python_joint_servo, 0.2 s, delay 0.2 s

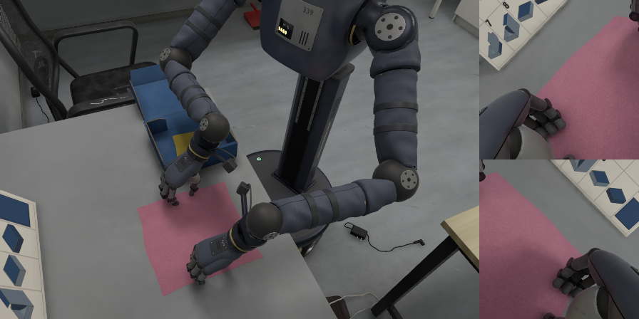R joints 49 9 -73 89 12 -91 81, 544 20 815, 1 0 -100, 97 -22 0, 33, tips 15 23 124, 21 71 125, 4 71 125, -12 72 122, -28 73 109. L joints 44 38 -49 81 58 -54 -6, 622 210 815, 0 -1 -100, -83 55 0, 34, tips 15 -22 124, 21 -71 125, 4 -71 125, -12 -72 121, -28 -73 109. Torso joints 697. Base. Camera 861 469 1633, -49 -41 -77, -69 72 6
right.servo_j([0.857, 0.159, -1.266, 1.546, 0.215, -1.589, 1.416])
right.gripper.move(0.033)
right.move_thumb(0.015, 0.023, 0.124)
right.move_index(0.021, 0.071, 0.125)
right.move_middle(0.004, 0.071, 0.125)
right.move_ring(-0.012, 0.072, 0.122)
right.move_little(-0.028, 0.073, 0.109)
left.servo_j([0.764, 0.668, -0.856, 1.405, 1.019, -0.946, -0.099])
left.gripper.move(0.034)
left.move_thumb(0.015, -0.022, 0.124)
left.move_index(0.021, -0.071, 0.125)
left.move_middle(0.004, -0.071, 0.125)
left.move_ring(-0.012, -0.072, 0.121)
left.move_little(-0.028, -0.073, 0.109)
torso.move(0.697)
base.move(0.000, 0.000, 0.000)

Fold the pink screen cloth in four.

right.servo_j([0.853, 0.157, -1.272, 1.533, 0.211, -1.580, 1.417])
right.gripper.move(0.028)
right.move_thumb(0.016, 0.027, 0.124)
right.move_index(0.021, 0.067, 0.125)
right.move_middle(0.004, 0.066, 0.125)
right.move_ring(-0.012, 0.066, 0.122)
right.move_little(-0.028, 0.068, 0.109)
left.servo_j([0.760, 0.662, -0.857, 1.390, 1.024, -0.937, -0.109])
left.gripper.move(0.027)
left.move_thumb(0.015, -0.026, 0.124)
left.move_index(0.021, -0.064, 0.126)
left.move_middle(0.004, -0.066, 0.125)
left.move_ring(-0.012, -0.067, 0.121)
left.move_little(-0.028, -0.068, 0.109)
